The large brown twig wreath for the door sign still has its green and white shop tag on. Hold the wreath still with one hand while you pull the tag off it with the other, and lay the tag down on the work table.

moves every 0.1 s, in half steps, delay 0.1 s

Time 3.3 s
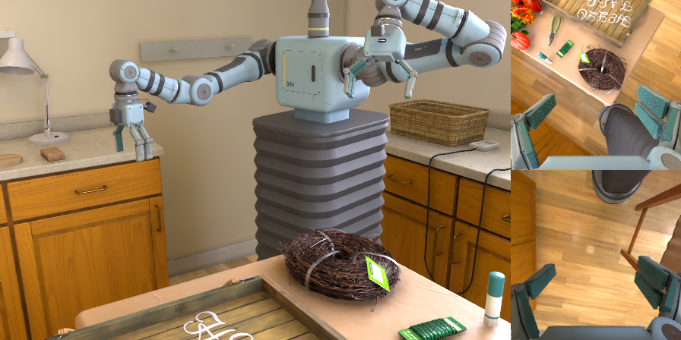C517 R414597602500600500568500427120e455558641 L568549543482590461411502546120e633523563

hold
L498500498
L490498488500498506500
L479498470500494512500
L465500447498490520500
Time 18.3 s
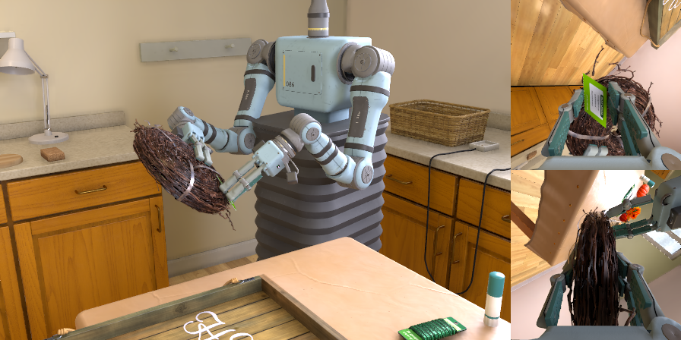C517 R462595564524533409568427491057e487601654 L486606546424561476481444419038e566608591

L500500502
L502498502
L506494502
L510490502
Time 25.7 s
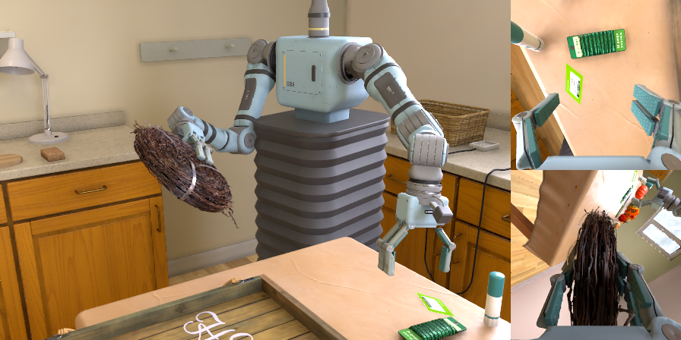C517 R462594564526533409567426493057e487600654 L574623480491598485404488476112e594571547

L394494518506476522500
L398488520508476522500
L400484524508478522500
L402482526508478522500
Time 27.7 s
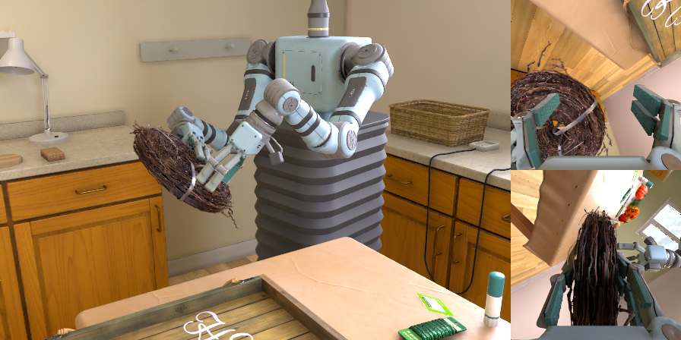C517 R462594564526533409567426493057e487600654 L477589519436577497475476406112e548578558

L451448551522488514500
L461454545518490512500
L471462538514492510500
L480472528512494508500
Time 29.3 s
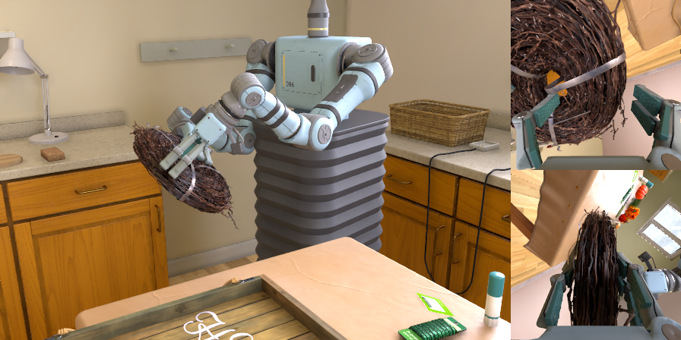C517 R462595564526533409567426493057e487600654 L455585532429570503488493401112e534574566

L484520502
L492510502
hold
hold
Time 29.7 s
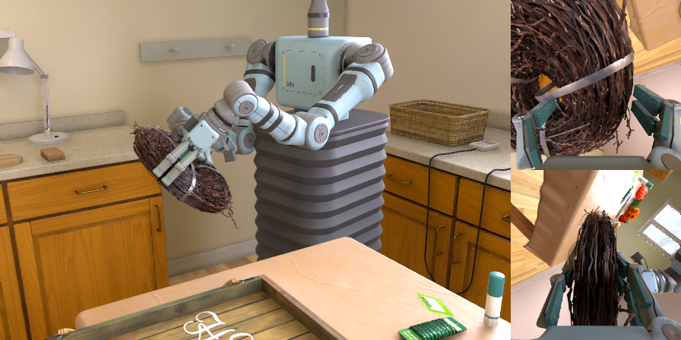C517 R462595564526533409567426493057e487600654 L452588532429570503489493401112e532574567

L502502502500500498460
L500502502500500498460
L500500500498500500460
L500498500498500502460
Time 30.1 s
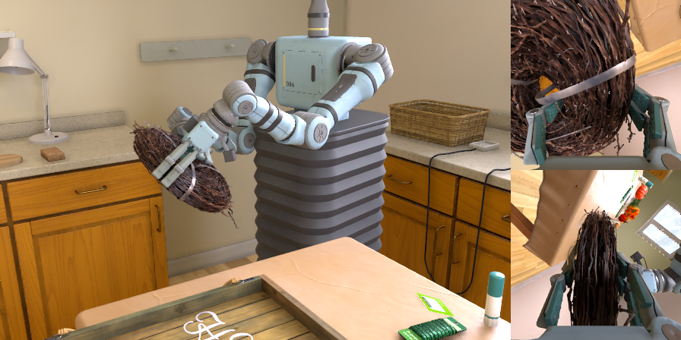C517 R462594563526533409567426492057e487600654 L452588533430571504488493401092e532573567

L500498498500498502490
L500498498500498500490
L500498500500498500490
L500498500
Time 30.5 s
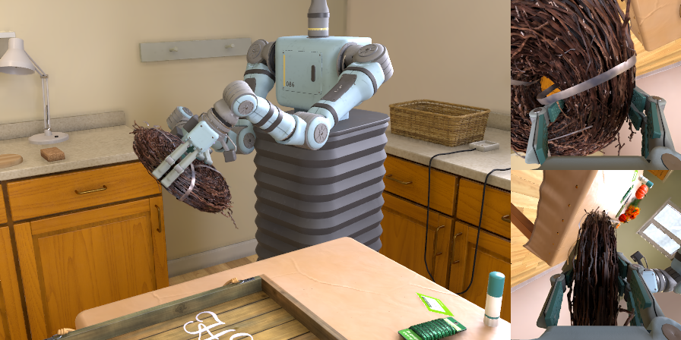C517 R462594563526533409567426493057e487600654 L452588532429571503488493401091e532574567

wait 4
R502500502500500500500
hold
hold
hold
R500500502500500500540
R500500502500500500540
R502500502500500500540
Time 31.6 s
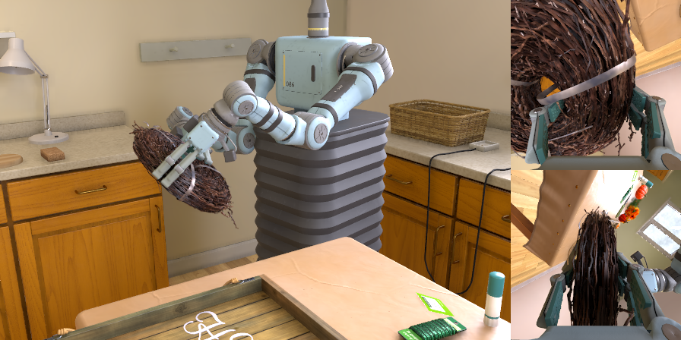C517 R462594563526533409567426493060e487600654 L452588532429571503488493401091e532574568

R502500500500500500536
hold
hold
R500496508498500500500
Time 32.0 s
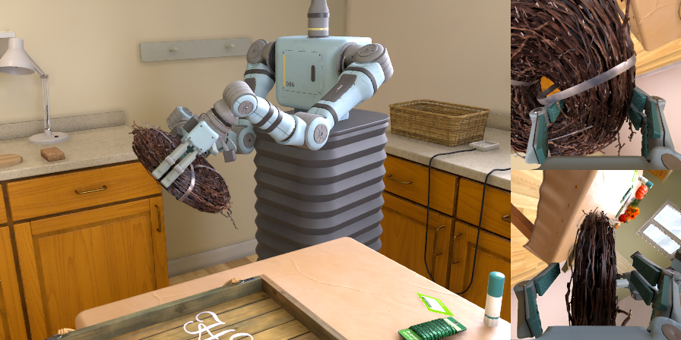C517 R462594563526533409567426492110e487600654 L452588532429571502489492401091e532574568

R496490526
R489486544498500500500
R481480558
R477476570
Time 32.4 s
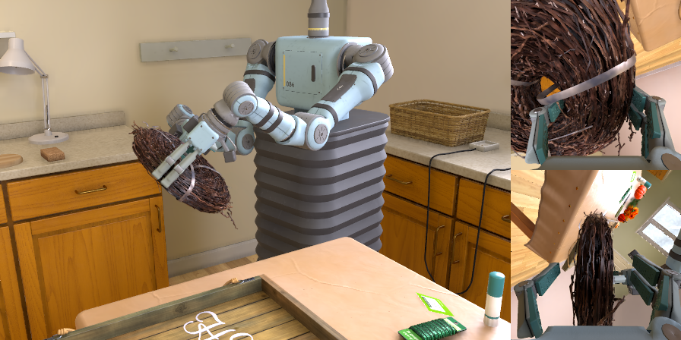C517 R461593568526532409567426493110e485602658 L452588532429570503489492401091e532574568

R475472582500500500500
R477472582
R483474578
R487474570
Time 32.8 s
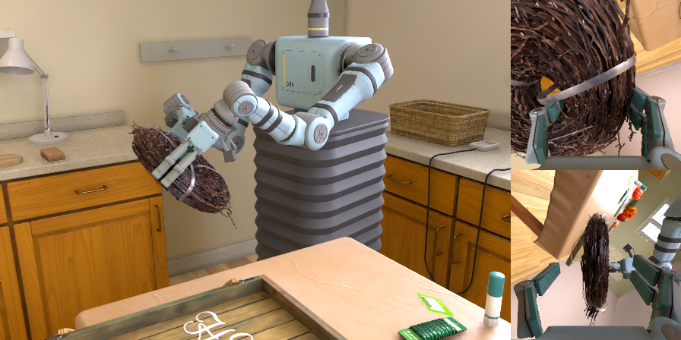C517 R455587585525532409567426492110e476603672 L452588532429570503489492401091e532574568

R489478556
R491486540
R496492522
hold
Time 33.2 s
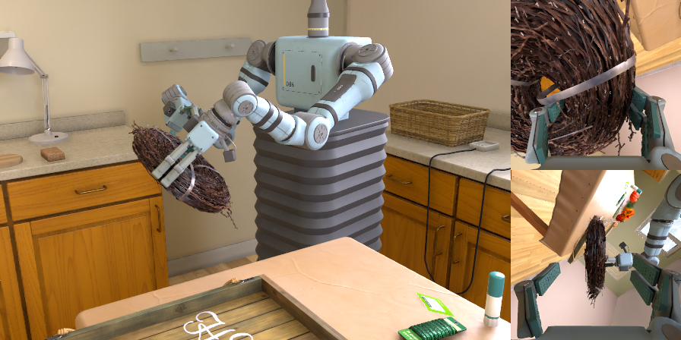C517 R452583597525532409567426493110e468601687 L452588532429570503489492401091e532574568

hold
L516508490496504496500
L532520483490508492500
L546530477486512490500
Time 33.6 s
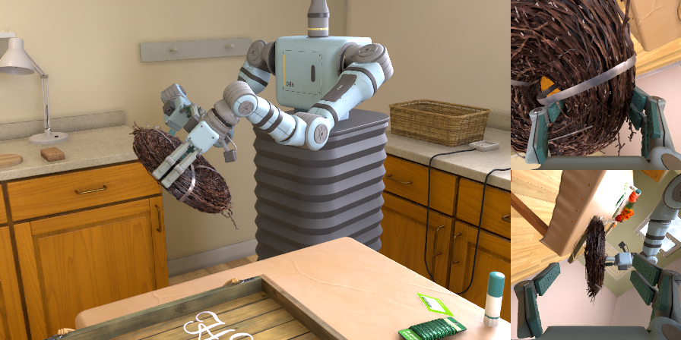C517 R452582598525532409567426493110e467601688 L453589531430571502488491401091e533574567

L561538471482516486500
L571542467480518482500
L577542465478520482500
L581544467478522480500
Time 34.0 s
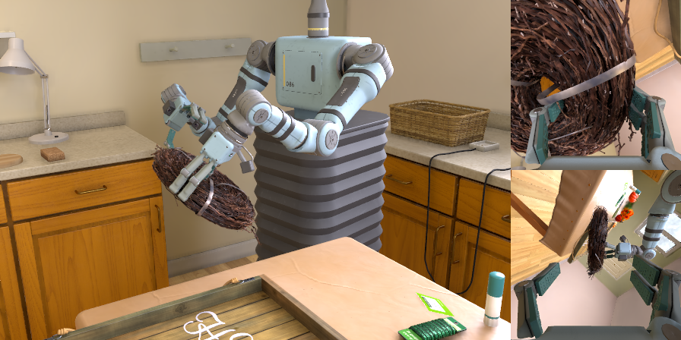C517 R452582598526532409567426493110e467601688 L465597525437578500475479406091e539578565

L581540471480522478500
L580538475482522478500
L582536475484524478500
L584532477484524476500
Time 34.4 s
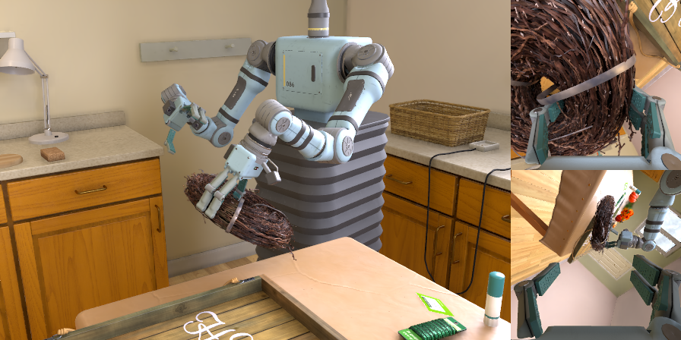C517 R452582598526532409567426493110e467601688 L482606519449586496455469416091e548582562

L584530481486524476500
L584528483488524476500
L582524483488526476500
L584522487488526476500
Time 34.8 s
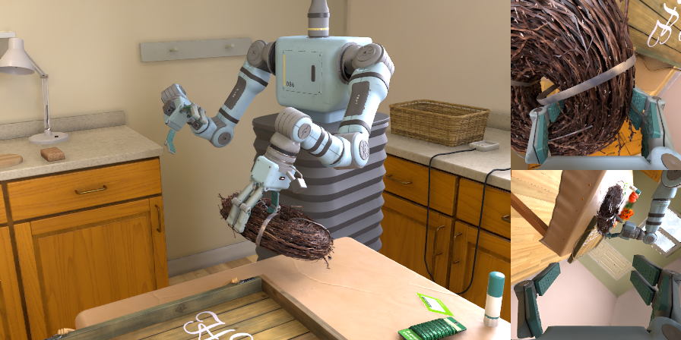C517 R452582598526532409567426493110e467601688 L500613514463593494435470430091e557585559

L582520489490526476500
L584518491492526474500
L580520491496526474500
L568538493504522476500
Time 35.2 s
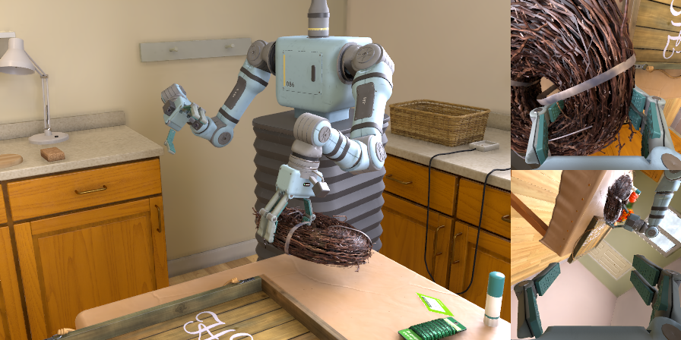C517 R452582598526532409567426493110e467601688 L518618512478597492418477448091e566587558

L552556497510516478500
L530560499512510482500
L510556502512504488500
L502542504510500492500
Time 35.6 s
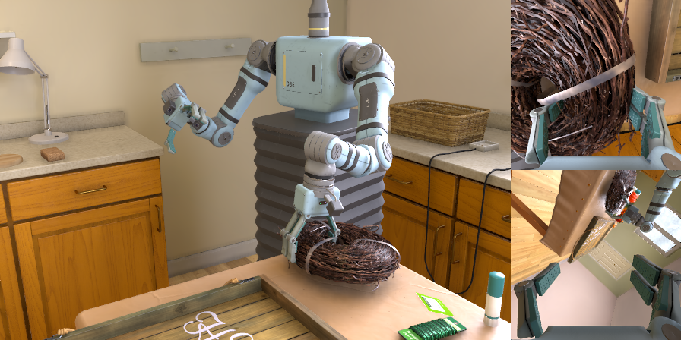C517 R453582598525532409567426493110e467601688 L529629510491600501409492459091e568587557

L500526504506498494500
L500510502
L500500502500500498500
hold
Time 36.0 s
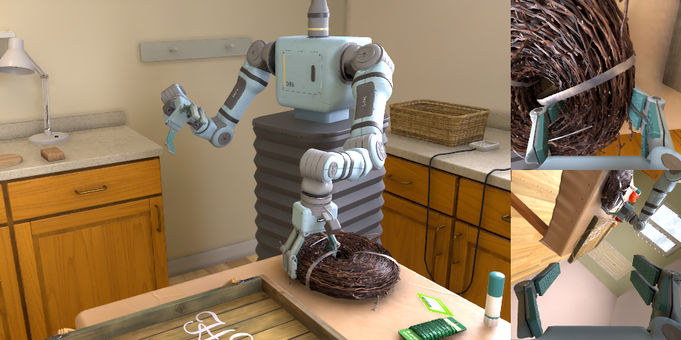C517 R452582598525532409567426493110e467601688 L530636511495600506409498459091e565586557

hold
hold
hold
L500498500500500500515
hold
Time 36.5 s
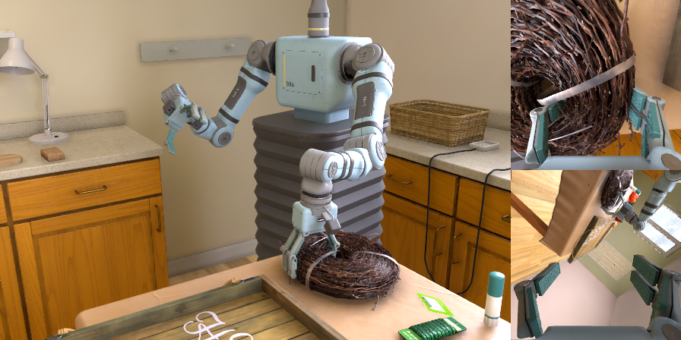C517 R452582598525532409567426493110e467601688 L530636511495600506409498459091e565586557

hold
hold
L502488500
L502470500
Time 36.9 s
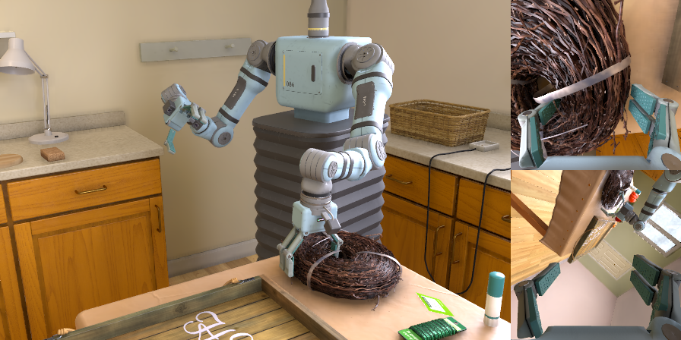C517 R452582598525532409567426493110e467601688 L529636511495600506409498459106e565586557

L502452498496500502500
L502440496490500504500
L502440494482500508500
L502448494474500514500
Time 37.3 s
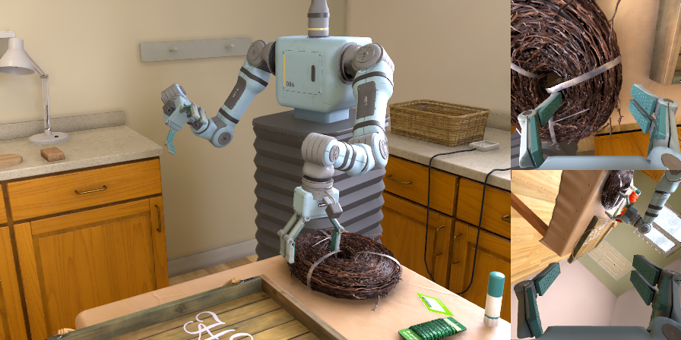C517 R452582598526532409567426493110e467601688 L530626510493600502409495459106e567586556

L502456498472500516500
L500458502470500515500
L496458508470500515500
L492454514472500518500
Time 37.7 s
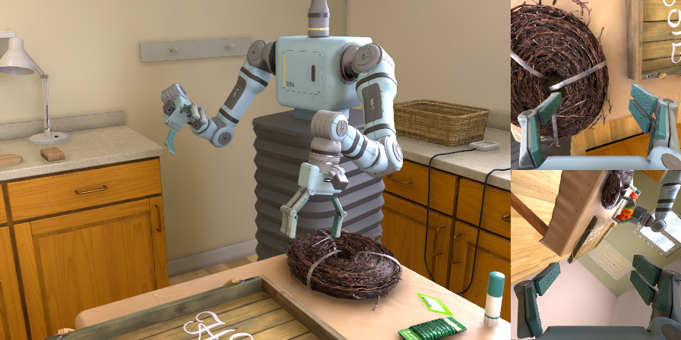C517 R452582598526532409567426493110e467601688 L530616510483597480410477462106e577589558

L490456518474502518500
L490462520476502516500
L492468516480500514500
L494476512486500510500
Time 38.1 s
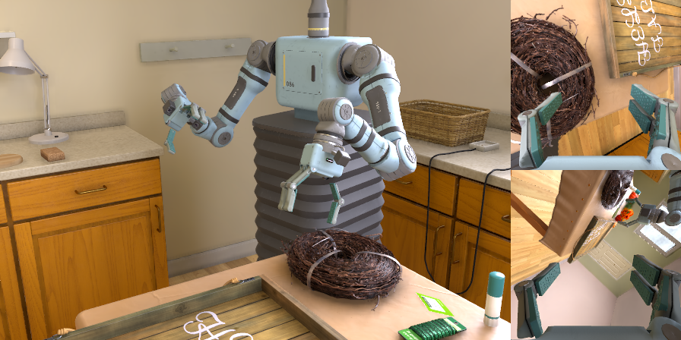C517 R452582598526532409567426493110e467601688 L528606513472588461414459470106e585592561

L496484508492502506500
hold
L498498500
hold
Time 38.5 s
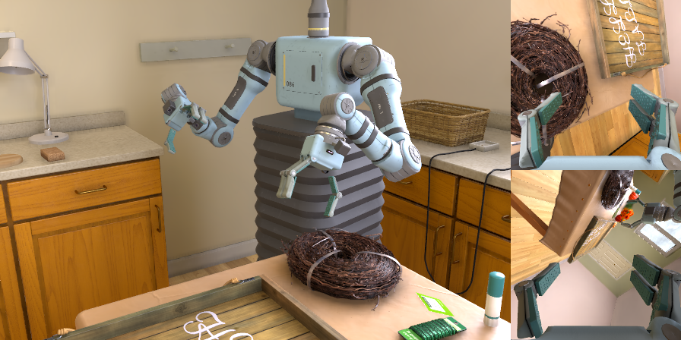C517 R452582598525532409567426493110e467601688 L527603515467583454416452473106e588593562

hold
hold
hold
hold
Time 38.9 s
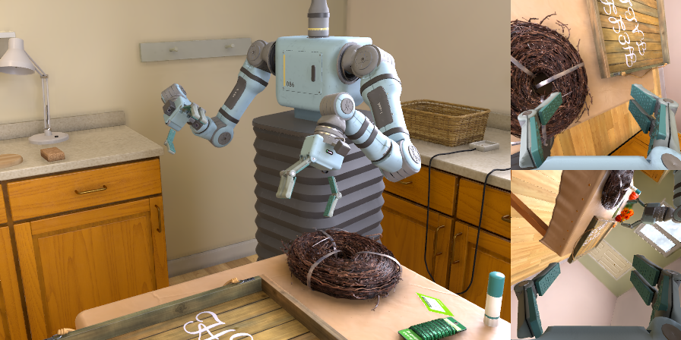C517 R452582598525532409567426493110e467601688 L527603515467583455416452473106e588593562

hold
hold
hold
hold
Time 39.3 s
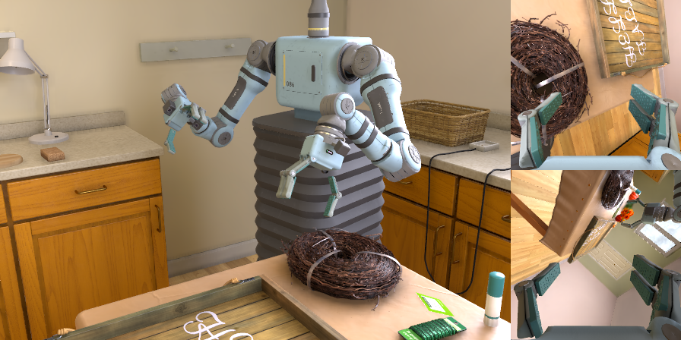C517 R452582598525532409567426493110e467601688 L527603515467583455416452473106e588593562

done
